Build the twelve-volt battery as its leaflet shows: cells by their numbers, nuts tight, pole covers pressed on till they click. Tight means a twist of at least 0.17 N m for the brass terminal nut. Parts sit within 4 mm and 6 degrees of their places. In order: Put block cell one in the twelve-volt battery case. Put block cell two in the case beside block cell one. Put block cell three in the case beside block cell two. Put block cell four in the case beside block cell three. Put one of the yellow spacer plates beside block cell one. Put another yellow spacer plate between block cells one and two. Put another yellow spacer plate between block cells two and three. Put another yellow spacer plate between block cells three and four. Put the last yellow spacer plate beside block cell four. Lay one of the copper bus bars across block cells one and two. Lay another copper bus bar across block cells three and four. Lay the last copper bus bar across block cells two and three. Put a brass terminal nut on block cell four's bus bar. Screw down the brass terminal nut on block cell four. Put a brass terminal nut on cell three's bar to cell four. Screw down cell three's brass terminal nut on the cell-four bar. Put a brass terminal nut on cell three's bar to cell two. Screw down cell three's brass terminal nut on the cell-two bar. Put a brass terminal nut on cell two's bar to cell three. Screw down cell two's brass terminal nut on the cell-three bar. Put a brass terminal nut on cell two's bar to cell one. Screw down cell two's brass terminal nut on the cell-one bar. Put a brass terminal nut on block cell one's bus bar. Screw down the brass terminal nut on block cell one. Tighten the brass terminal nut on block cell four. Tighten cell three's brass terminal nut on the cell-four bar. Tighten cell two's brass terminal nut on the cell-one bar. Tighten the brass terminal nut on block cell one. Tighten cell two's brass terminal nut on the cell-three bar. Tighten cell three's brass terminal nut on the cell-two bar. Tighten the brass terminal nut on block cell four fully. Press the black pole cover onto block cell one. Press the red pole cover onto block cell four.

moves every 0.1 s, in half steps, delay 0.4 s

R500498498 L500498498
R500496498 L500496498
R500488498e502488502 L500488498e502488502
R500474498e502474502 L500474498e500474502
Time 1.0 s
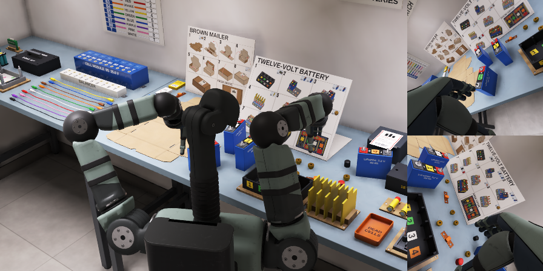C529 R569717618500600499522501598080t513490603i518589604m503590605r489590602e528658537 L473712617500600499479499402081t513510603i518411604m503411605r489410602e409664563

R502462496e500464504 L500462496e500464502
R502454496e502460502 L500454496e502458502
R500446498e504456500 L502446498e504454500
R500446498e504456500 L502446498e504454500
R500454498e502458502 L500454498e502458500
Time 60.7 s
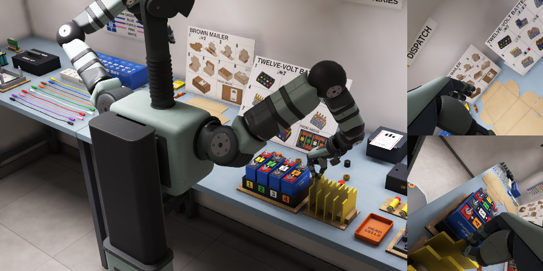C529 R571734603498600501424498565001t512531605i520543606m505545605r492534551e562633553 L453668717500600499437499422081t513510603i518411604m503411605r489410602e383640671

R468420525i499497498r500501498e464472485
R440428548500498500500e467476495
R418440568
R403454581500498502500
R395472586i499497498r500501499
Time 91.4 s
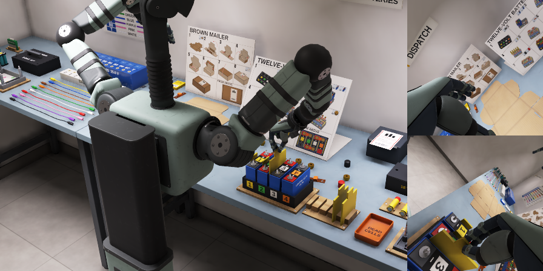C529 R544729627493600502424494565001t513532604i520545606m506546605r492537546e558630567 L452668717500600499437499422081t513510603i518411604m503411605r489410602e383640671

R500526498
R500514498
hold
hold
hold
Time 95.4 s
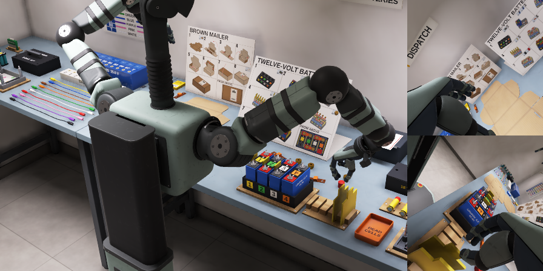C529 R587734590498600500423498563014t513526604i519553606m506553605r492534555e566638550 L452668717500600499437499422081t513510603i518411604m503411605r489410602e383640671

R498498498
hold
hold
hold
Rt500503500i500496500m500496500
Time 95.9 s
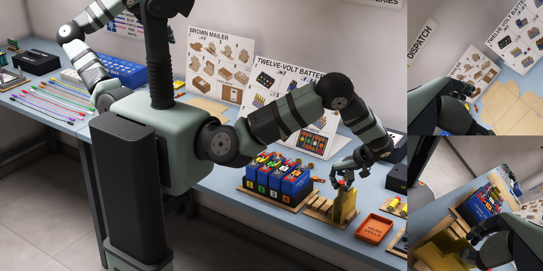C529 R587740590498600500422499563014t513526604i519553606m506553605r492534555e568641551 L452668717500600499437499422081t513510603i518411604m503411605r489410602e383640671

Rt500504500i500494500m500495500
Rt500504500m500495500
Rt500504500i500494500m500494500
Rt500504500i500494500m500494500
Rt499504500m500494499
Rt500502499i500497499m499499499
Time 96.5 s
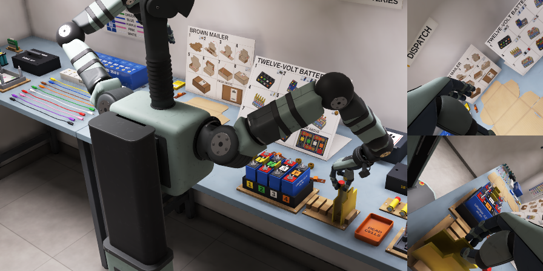C529 R587740590499600500422499563007t513529604i520548606m506549605r492534555e568641551 L452668717500600499437499422081t513510603i518411604m503411605r489410602e383640671

Rt500507497i499497498m499498498r500500499
Rt501512495i499496497m499497497r500500497
Rt501513495i499497498m500496498
R498484498t502514496i499495498m500495499
R498458498t501512496i499493497m500495498r500500498
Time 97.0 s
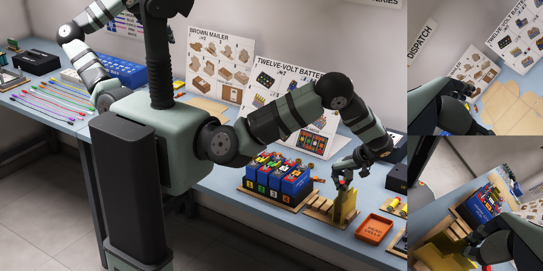C529 R587740590499600500422499563002t513529605i520543606m505545605r492534555e568641551 L452668717500600499437499422081t513510603i518411604m503411605r489410602e383640671

R498434498r500500498
R498420500m499494497r500500498
R498414498
R496414498r500500498
R485418509
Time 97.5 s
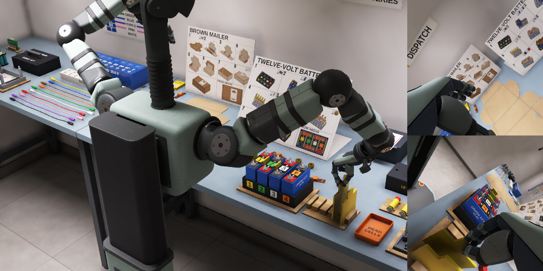C529 R587733590499600501422499563000t513531604i521544605m506545605r492534551e565637549 L453668717500600499437499422081t513510603i518411604m503411605r489410602e383640671

R466430527
R440444550t502512496i497494498r500501498
R418458568
R403474579e477478510
R399490584e486486519
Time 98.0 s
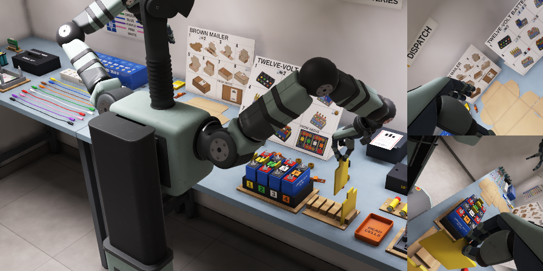C529 R584711593499600500422499563000t513531604i521544605m505545605r492534549e555627544 L452668717500600499437499422081t513510603i518411604m503411605r489410602e383640671

R406510575r500501499
R423530561502500502500
R450542541
R476544518
R492534505
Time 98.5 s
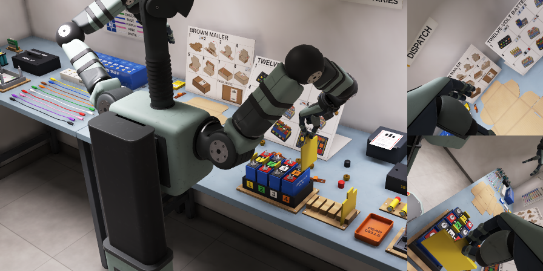C529 R560706613499600500422500563000t513531604i520544606m505545605r492535547e549621549 L452668717500600499437499422081t513510603i518411604m503411605r489410602e383640671

R498516498
hold
hold
hold
hold
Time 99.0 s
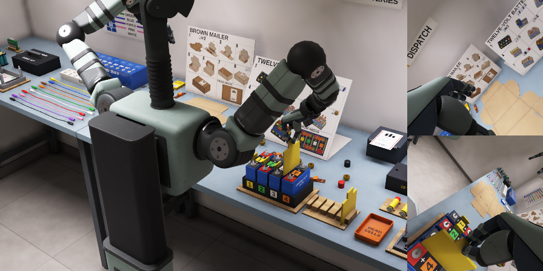C529 R553715619498600500422498563000t513531604i520544606m505545605r492536547e552622555 L452668717500600499437499422081t513510603i518411604m503411605r489410602e383640671

hold
R502498498
hold
hold
hold
R498502498506500501500
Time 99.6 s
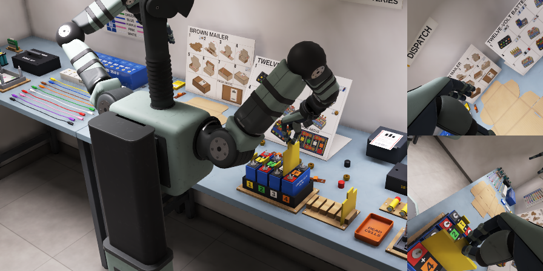C529 R553715619498600501422498563000t513531604i520544606m505545605r492536547e552623556 L452668717500600499437499422081t513510603i518411604m503411605r489410602e383640671

R496502498512500503500
R498504496
R500506496504498502500
R500508498
R500508500
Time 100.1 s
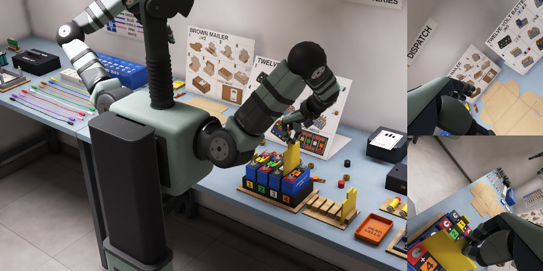C529 R553716619497600503422496563000t513531604i520544606m505545605r492536547e553624554 L452668717500600499437499422081t513510603i518411604m503411605r489410602e383640671

R498506500
R498506498
R500506496
hold
hold
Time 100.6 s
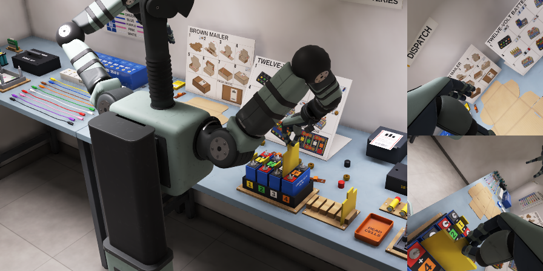C529 R553717620496600507422493562000t513532604i520544606m505545605r492536547e554625554 L452668717500600499437499422081t513510603i518411604m503411605r489410602e383640671

hold
R500496496i498492497m500495498r500501500
R500486496
R500486498
hold
hold
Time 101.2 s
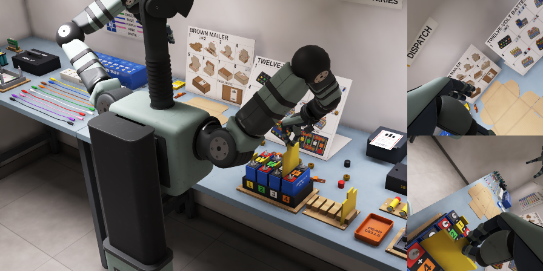C529 R553717619496600507422493562000t513532604i519544606m505545605r492536547e554625554 L452668717500600499437499422081t513510603i518411604m503411605r489410602e383640671

hold
R500502498502502502500
R500504498504502502500
R500504498
R498504498
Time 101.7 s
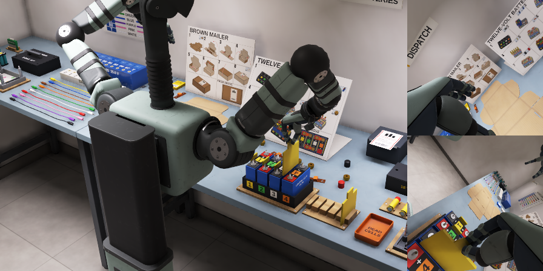C529 R553715619496600507422493562000t513531604i519544606m506545606r492536547e553624553 L452668717500600499437499422081t513510603i518411604m503411605r489410602e383640671

R498506498
R498508498
R500508498
R500506498
hold
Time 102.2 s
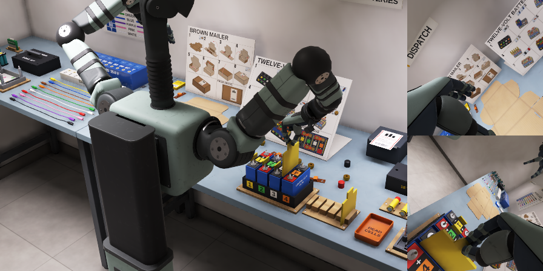C529 R553717620496600508423491563000t513531604i519544606m506545606r492536547e555625553 L452668717500600499437499422081t513510603i518411604m503411605r489410602e383640671

hold
hold
R500518496
R500538498
R500544498
R500540498
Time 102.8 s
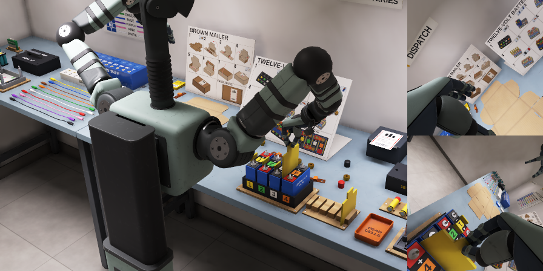C529 R553718620496600508422491563000t513531604i519544606m506545606r492536547e555625554 L452668717500600499437499422081t513510603i518411604m503411605r489410602e383640671

R498540498
R498542498
R500544498
R500544498
R500538498
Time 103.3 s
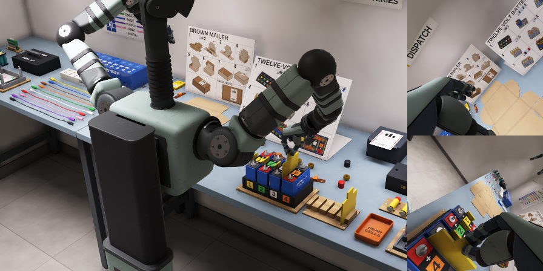C529 R553728620495600508423491563000t513531604i519544606m506545606r492536547e560630559 L452668717500600499437499422081t513510603i518411604m503411605r489410602e383640671

R500526498
R498512498
hold
hold
hold
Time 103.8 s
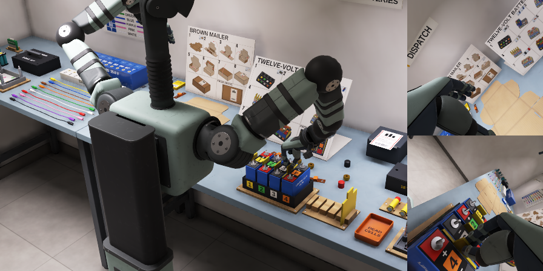C529 R553739620495600508423491563000t513531604i519544606m506545606r492536547e565637564 L452668717500600499437499422081t513510603i518411604m503411605r489410602e383640671

R500500498t500509497i499494498m499496498
R500502498t500503499i500498499m500499499
R500500498t500499500i500501500m500501500
R500496498
R502472498t500499500i499501500m500501500
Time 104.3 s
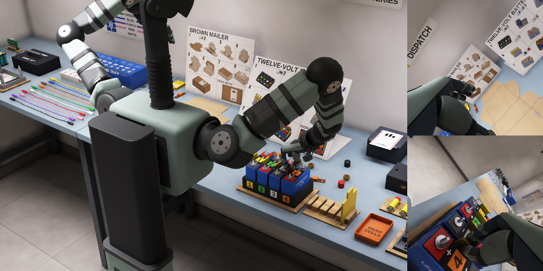C529 R552740620496600508423491563000t513531604i519544606m506545606r492536547e565637564 L452668717500600499437499422081t513510603i518411604m503411605r489410602e383640671

R503446494t500499500m500501500
R520432476t500497500i500503500m500503500
R542432458498500498500t500494500i500509500m500507500r500499504
R572444435496500498500t500495500i501507500
R595462419494500499500t500498500i501505499r500499504
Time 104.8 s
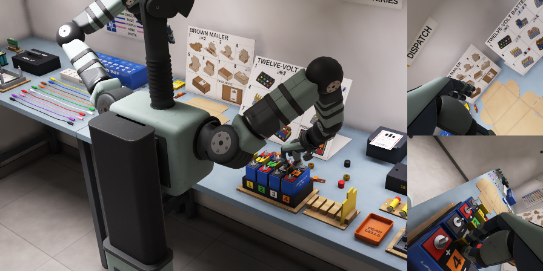C529 R553736620496600508423491563003t513530604i519546606m506546606r492536547e562633562 L453668717500600499437499422081t513510603i518411604m503411605r489410602e383640671

R604482410492500499500r500499504
R606496410492500499500r500499504
R601514414494500497500r500499504
R587530424494500497500
R557540447
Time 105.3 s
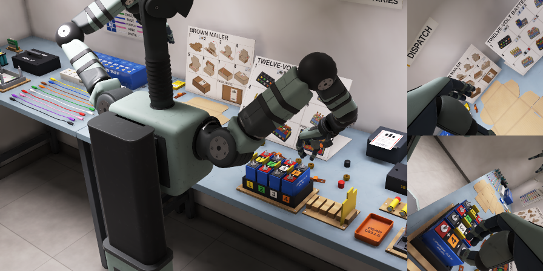C529 R570722605497600505423494563015t513525604i520553605m506553606r492535551e558629549 L452668717500600499437499422081t513510603i518411604m503411605r489410602e383640671

R529540471
R511526489
hold
hold
hold
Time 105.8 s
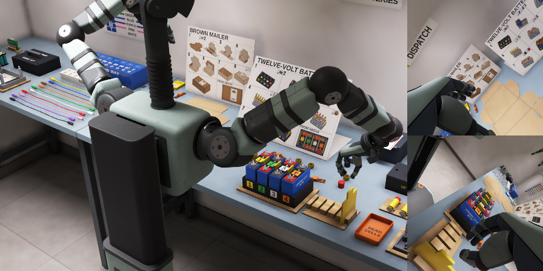C529 R592729586498600501423498563015t513525604i520554605m506553606r492534555e565638547 L453668717500600499437499422081t513510603i518411604m503411605r489410602e383640671

hold
hold
hold
R496498500
hold
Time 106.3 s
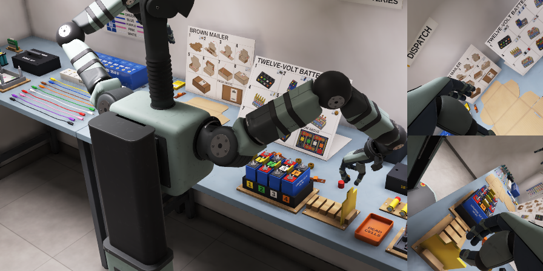C529 R593731585499600501423498563015t513525604i520554605m506553606r492534555e566639547 L452668717500600499437499422081t513510603i518411604m503411605r489410602e383640671

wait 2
R498520498
R498540500
R498542500
R500532500
R498518498e508514499
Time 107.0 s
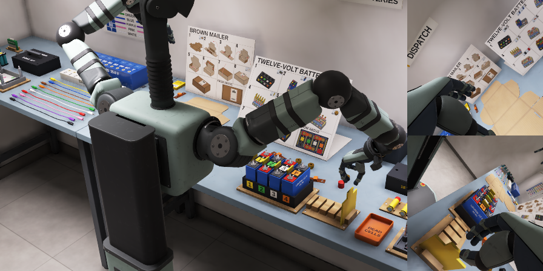C529 R593732585499600501423499563015t513525604i520554605m506553606r492534555e566639548 L452668717500600499437499422081t513510603i518411604m503411605r489410602e383640671

Re504506496
hold
hold
Rt500501500i500499500m500497499
Rt500505500i500496500m500494499
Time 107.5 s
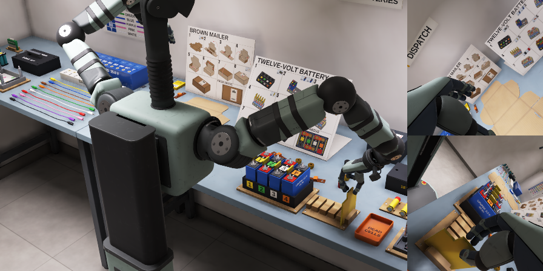C529 R593740586498600501423498563015t513525604i520554605m506553606r492534555e569643549 L453668717500600499437499422081t513510603i518411604m503411605r489410602e383640671

hold
Rt500505500i500496500m500495500
Rt500504500i500496500m500496500
Rt500504500i500496500m500496500
Rt500499500i500496500m499500500
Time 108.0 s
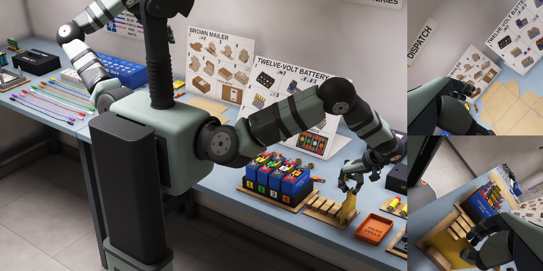C529 R593740586498600501423498563010t513527604i520552605m506550605r492534555e569643549 L452668717500600499437499422081t513510603i518411604m503411605r489410602e383640671

Rt500499500i500495500
Ri500495500
Rt500506498i500500499m500497499
Rt501511497i499499499m500495499r500500499
Rt501515495i498497498m500494498r500500497
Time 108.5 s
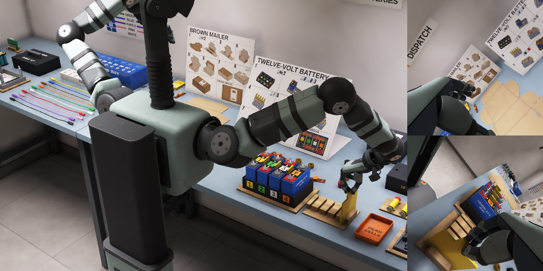C529 R593740585498600501423498563003t513530605i520546605m505546605r492534555e569643549 L452668717500600499437499422081t513510603i518411604m503411605r489410602e383640671

R498494498t501513496
R498474498i499494498m500494497
R498448498t501511497r500500498
R498428498r500500498
R498418498
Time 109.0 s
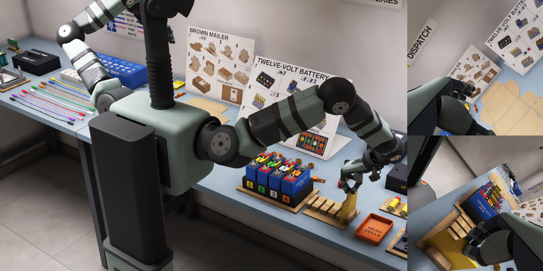C529 R593740585498600501423498563001t513532604i520546605m505546606r492534553e569643548 L452668717500600499437499422081t513510603i518411604m503411605r489410602e383640671

R498418498t501511496r500500498
R496426500
R485444511
R470462525r500501498
R446480545
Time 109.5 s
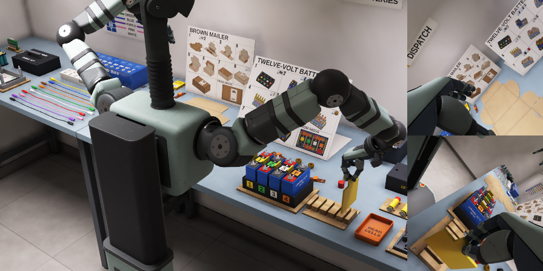C529 R593724585499600501423499563001t513532605i520546605m506545605r492534551e562634545 L452668717500600499437499422081t513510603i518411604m503411605r489410602e383640671

R423492563e479476514
R410508574e486482521
R407522577r499501499e493490531
R419538564
R438548550
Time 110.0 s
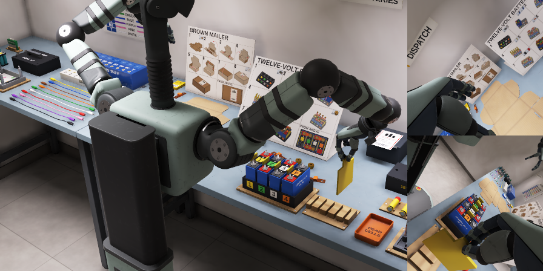C529 R585713593499600500423499563001t513532605i520546605m506545605r492535548e556627545 L453668717500600499437499422081t513510603i518411604m503411605r489410602e383640671

R466548527502500502500
R487542509m499493496
R496526498
hold
hold
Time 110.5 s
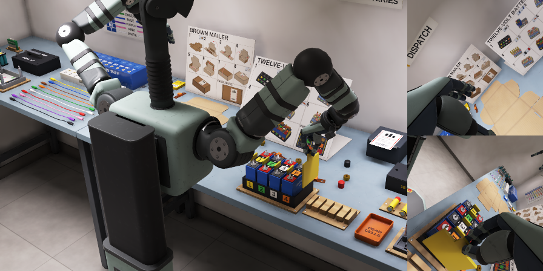C529 R564722610499600500422499563001t513532605i520546605m506545605r491536547e557627554 L452668717500600499437499422081t513510603i518411604m503411605r489410602e383640671

hold
R493502507502496500500
R487506513502492502500
R489508509
R496508502
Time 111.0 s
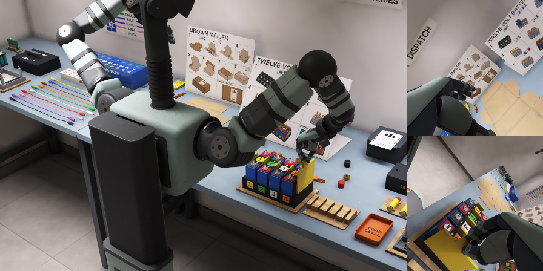C529 R563727610498600501422498563000t513532605i520546605m506545605r491536547e558628556 L452668717500600499437499422081t513510603i518411604m503411605r489410602e383640671

R498510496
R498510496
R498508498
R500504498
hold
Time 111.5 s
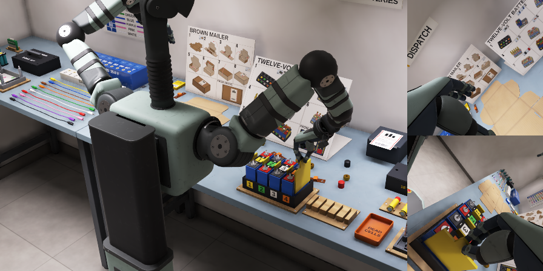C529 R562729613497600501420497560000t513532605i520546605m506545605r491536547e560630558 L452668717500600499437499422081t513510603i518411604m503411605r489410602e383640671

hold
hold
hold
hold
hold
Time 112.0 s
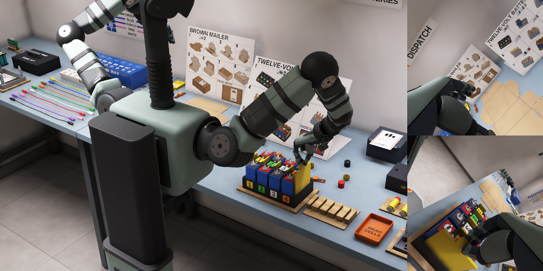C529 R562731612497600501420497560000t513532605i520546605m506545605r491536547e560631559 L452668717500600499437499422081t513510603i518411604m503411605r489410602e383640671

hold
R500514498
R500530498498498500500
R500536498496498500500
R500532500
R498524500498500498500
R498518498
R498510496
hold
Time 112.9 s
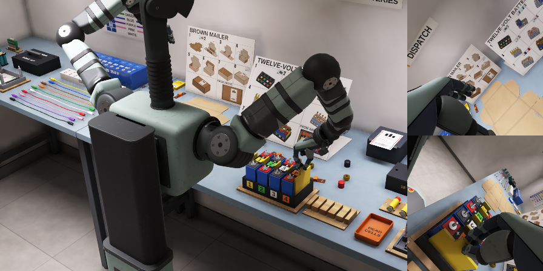C529 R562737612497600500420498560000t513532605i520546605m506545605r491536547e563634563 L452668717500600499437499422081t513510603i518411604m503411605r489410602e383640671

hold
R500500498t501508497i499496498m499495497
Rt500503499i500499499m500498499
Rt500499500i500501500m500501500
R498494498
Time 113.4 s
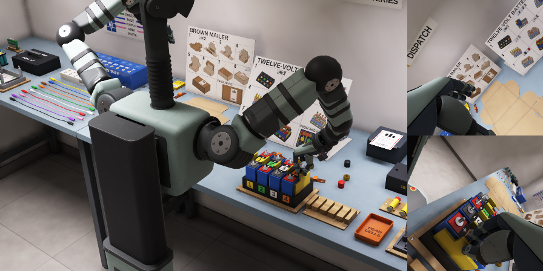C529 R562740612498600499420499560000t513532605i520546605m506545605r491536547e564636564 L452668717500600499437499422081t513510603i518411604m503411605r489410602e383640671

R498474498i500501500m500501500
R498454500t500499500i500501500m500501500
R497452508500508500500t500497500i500503500m500503500
R494462523500520500500t500494500i500507500m500507500r500499504
R490476549502540500500t500491500i500509500m500510500
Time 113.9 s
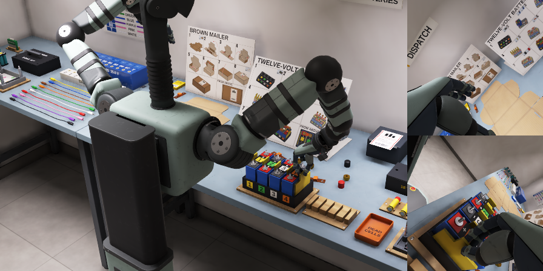C529 R562738612497600499420499560004t513530605i520547605m506546605r491536547e563634563 L452668717500600499437499422081t513510603i518411604m503411605r489410602e383640671

R487488576502560500500t500490500i500511500m500511500r500499504
R483498598500578500500m499508500r501499504
R480504614500592500500r501499504
R479510622500598498500e476496589
R479516622500598498500m500501500r500500502
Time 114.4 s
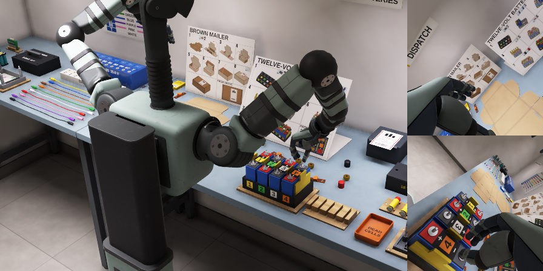C529 R560730623498600500440499580021t513522605i520556605m506556605r491535551e560630561 L452668717500600499437499422081t513510603i518411604m503411605r489410602e383640671

R479522618502594498500
R479530616502592498500
R480544612502590498500
R480556608502586498500
R484568584502568498500
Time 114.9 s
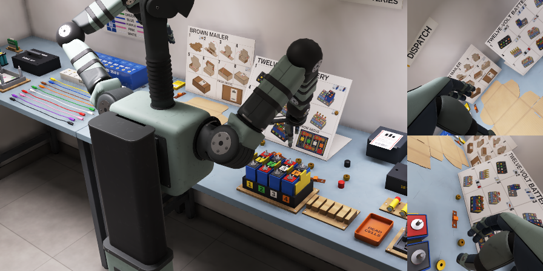C529 R555734654498600499522501597030t513518605i520561605m505561605r492534555e550630586 L452668717500600499437499422081t513510603i518411604m503411605r489410602e383640671

R489574553502546500500e465594576
R496566522500524500500e498580542
R500550504e508556521
R502526496
R500508496
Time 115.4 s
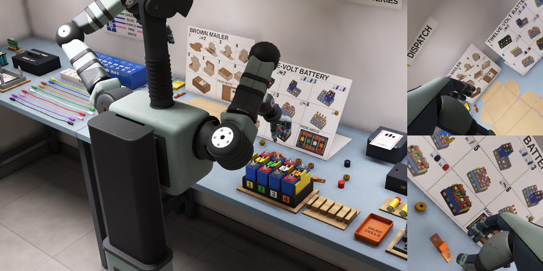C529 R551750679499600500578501563030t513518605i520561605m505561605r492534555e532648618 L452668718500600499437499422081t513510603i518411604m503411605r489410602e383640671

hold
hold
R500520498
R500540498e509538509
R500542498e517544507
